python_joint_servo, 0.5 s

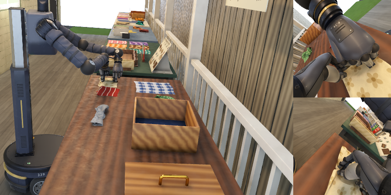R joints 48 23 -71 95 59 -57 -13, 462 39 16, 0 -1 -100, 26 97 -1, 0, tips 15 37 126, 23 52 126, 6 48 125, -10 43 56, -22 42 51. L joints 55 14 -60 60 86 -74 -73, 554 12 17, 1 0 -100, 25 97 0, 1, tips 15 -38 125, 24 -53 126, 6 -54 126, -10 -43 56, -22 -42 51. Torso joints 695. Base. Camera 71 -2181 686, 30 89 -33, 95 -30 8
right.servo_j([0.830, 0.403, -1.243, 1.661, 1.031, -0.989, -0.219])
right.gripper.move(0.000)
right.move_thumb(0.015, 0.037, 0.126)
right.move_index(0.023, 0.052, 0.126)
right.move_middle(0.006, 0.048, 0.125)
right.move_ring(-0.010, 0.043, 0.056)
right.move_little(-0.022, 0.042, 0.051)
left.servo_j([0.952, 0.240, -1.052, 1.046, 1.498, -1.297, -1.271])
left.gripper.move(0.001)
left.move_thumb(0.015, -0.038, 0.125)
left.move_index(0.024, -0.053, 0.126)
left.move_middle(0.006, -0.054, 0.126)
left.move_ring(-0.010, -0.043, 0.056)
left.move_little(-0.022, -0.042, 0.051)
torso.move(0.695)
base.move(0.000, 0.000, 0.000)

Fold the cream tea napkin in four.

right.servo_j([0.861, 0.415, -1.224, 1.713, 1.048, -1.040, -0.184])
right.move_thumb(0.017, 0.060, 0.117)
right.move_index(0.021, 0.042, 0.122)
right.move_middle(0.005, 0.040, 0.120)
right.move_ring(-0.011, 0.042, 0.056)
right.move_little(-0.021, 0.042, 0.051)
left.servo_j([0.978, 0.258, -1.043, 1.098, 1.499, -1.337, -1.217])
left.gripper.move(0.000)
left.move_thumb(0.017, -0.059, 0.117)
left.move_index(0.022, -0.043, 0.122)
left.move_middle(0.005, -0.043, 0.121)
left.move_little(-0.021, -0.041, 0.052)
